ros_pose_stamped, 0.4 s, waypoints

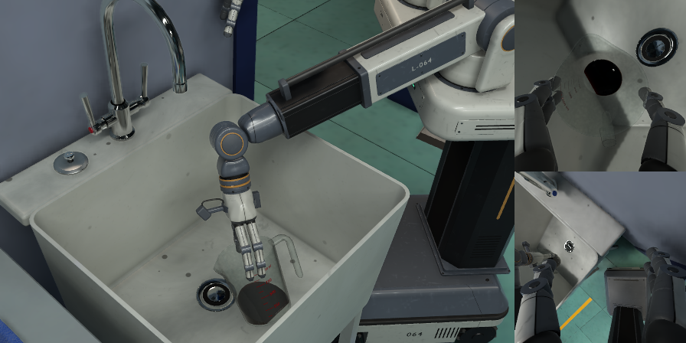R 547 8 461, 31 25 -92, -4 -96 -28, 126, tips 0 -75 146, 12 74 147, -12 74 147. L 526 449 185, -14 42 -90, 18 -88 -44, 111, tips 0 66 146, 12 -62 147, -12 -62 147. Camera 598 1242 1140, -8 -74 -67, -100 7 4
right_pose: {position: {x: 0.5471, y: 0.0083, z: 0.4612}, orientation: {x: -0.978, y: 0.042, z: -0.150, w: 0.135}}
right_gripper: {position: 0.1261}
right_thumb: {thumb_x: 0.0000, thumb_y: -0.0749, thumb_z: 0.1456}
right_index: {index_x: 0.0115, index_y: 0.0736, index_z: 0.1467}
right_middle: {middle_x: -0.0115, middle_y: 0.0736, middle_z: 0.1467}
left_pose: {position: {x: 0.5256, y: 0.4494, z: 0.1846}, orientation: {x: -0.968, y: -0.102, z: 0.050, w: 0.222}}
left_gripper: {position: 0.1111}
left_thumb: {thumb_x: 0.0000, thumb_y: 0.0660, thumb_z: 0.1464}
left_index: {index_x: 0.0115, index_y: -0.0622, index_z: 0.1465}
left_middle: {middle_x: -0.0115, middle_y: -0.0623, middle_z: 0.1465}

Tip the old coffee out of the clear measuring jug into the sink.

right_pose: {position: {x: 0.5469, y: 0.0082, z: 0.4612}, orientation: {x: -0.978, y: 0.041, z: -0.151, w: 0.135}}
left_pose: {position: {x: 0.5595, y: 0.4810, z: 0.1856}, orientation: {x: -0.932, y: -0.028, z: 0.120, w: 0.341}}
left_gripper: {position: 0.0962}
left_thumb: {thumb_x: 0.0000, thumb_y: 0.0421, thumb_z: 0.1504}
left_index: {index_x: 0.0115, index_y: -0.0389, index_z: 0.1485}
left_middle: {middle_x: -0.0115, middle_y: -0.0374, middle_z: 0.1485}
